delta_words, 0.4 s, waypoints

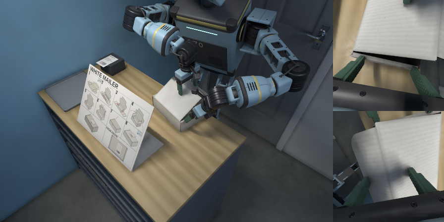R 93 697 855, 7 99 7, -79 10 -61, 84. L 125 757 733, -31 86 41, 80 0 60, 100. Base. Camera 836, -1 71 71, 100 2 0

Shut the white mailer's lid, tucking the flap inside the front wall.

R left 3 down 8 near 2 tipnear 6 tipleft 8 close 9 L down 8 tipnear 1 B500500500
